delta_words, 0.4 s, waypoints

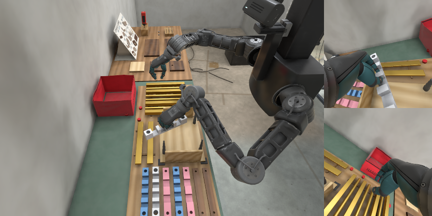R -30 679 943, -1 100 -1, -100 -1 -3, 22, tips 15 28 124, 21 65 125, 4 65 126, -12 66 122. L 11 724 612, -9 98 15, 88 0 48, 3, tips 15 -35 124, 16 -61 125, 7 -45 63, -11 -43 56. Base. Camera 1698, -1 70 71, 100 1 0

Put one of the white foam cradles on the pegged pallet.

R right 0 close 1t500500501i500500500m500500500r500500500 L right 72 down 8 away 146 cw 26 close 3t501490497i501510497m500500500r500500500 B500500500
